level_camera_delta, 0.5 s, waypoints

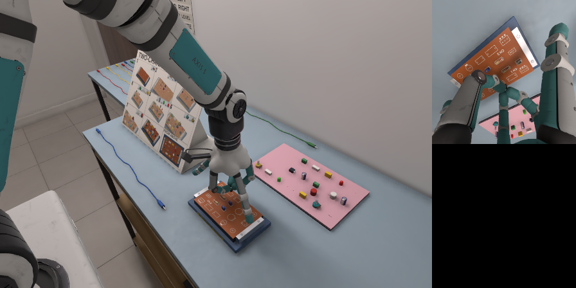R -1 534 498, 0 100 0, 78 0 63, 4, tips 0 -9 133, 106 -34 136, 7 8 133, -7 8 133, -106 -35 134. Base. Camera 1403, -4 61 79, 100 7 0

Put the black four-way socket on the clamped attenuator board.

R441519514500500501496t500501499i503500497m498499498r502498498l500500500 B500500500
